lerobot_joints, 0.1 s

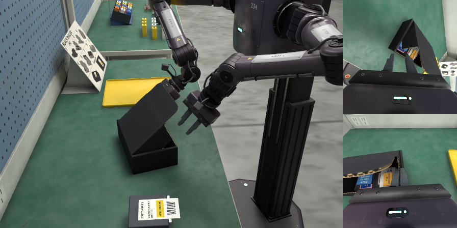R joints 91 27 -132 119 -45 -73 -6, 475 -111 123, 82 -2 -57, -4 -100 -3, 2. L joints 102 70 -122 132 -38 -20 -7, 431 156 179, 42 -35 -84, 41 -75 51, 30. Torso joints 795. Base. Camera 792 1043 806, -28 -81 -52, -94 34 -1
{"right_j1.pos": 91.0, "right_j2.pos": 26.5, "right_j3.pos": -131.7, "right_j4.pos": 119.5, "right_j5.pos": -45.3, "right_j6.pos": -73.2, "right_j7.pos": -6.1, "right_grip.pos": 2, "left_j1.pos": 102.2, "left_j2.pos": 69.5, "left_j3.pos": -122.5, "left_j4.pos": 132.1, "left_j5.pos": -38.4, "left_j6.pos": -19.9, "left_j7.pos": -7.4, "left_grip.pos": 27, "t1.pos": 795.0, "forward.pos": 0.0, "left.pos": 0.0, "turn_left.pos": 0.0}

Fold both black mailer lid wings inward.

{"right_j1.pos": 90.9, "right_j2.pos": 26.4, "right_j3.pos": -131.9, "right_j4.pos": 119.2, "right_j5.pos": -45.0, "right_j6.pos": -73.1, "right_j7.pos": -6.0, "right_grip.pos": 0, "left_j1.pos": 100.5, "left_j2.pos": 76.7, "left_j3.pos": -123.1, "left_j4.pos": 127.6, "left_j5.pos": -30.0, "left_j6.pos": -3.2, "left_j7.pos": -12.4, "left_grip.pos": 27, "t1.pos": 795.7, "forward.pos": 0.0, "left.pos": 0.0, "turn_left.pos": 0.0}
